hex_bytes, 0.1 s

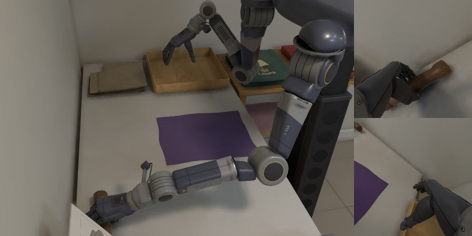R 15 699 1398, 0 100 0, -98 0 -18, 96, tips 15 -11 123, 21 105 125, 4 106 125, -13 106 122, -28 104 103. L -217 883 717, -36 93 7, 92 34 18, 37, tips 16 -20 124, 21 -72 126, 4 -73 126, -13 -73 121, -27 -72 109. Base. Camera 912, 0 58 82, 100 0 0

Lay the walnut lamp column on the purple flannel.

8037F580D8008008002E48008008008007E68048008008008007F48018008008008157EE7AA800800800C55800800800800800800800800800800800800800800800800800800
